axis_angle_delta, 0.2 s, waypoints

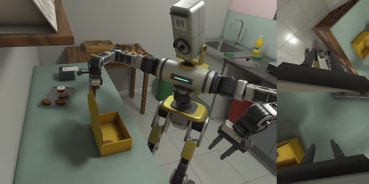R 282 -455 119, 10 -8 -99, -66 -75 -1, 48. L 389 270 186, 13 -38 -92, -3 -93 38, 44. Base. Camera 1043 261 742, -76 -41 -49, -51 86 7

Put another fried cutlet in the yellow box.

right position: 0.0 -11.7 -1.0; rotation: -0.59 -0.51 -0.62 3.2
left position: 0.0 0.1 0.0; rotation: 0.81 0.58 -0.04 0.2
base: 0.0 0.0 0.0
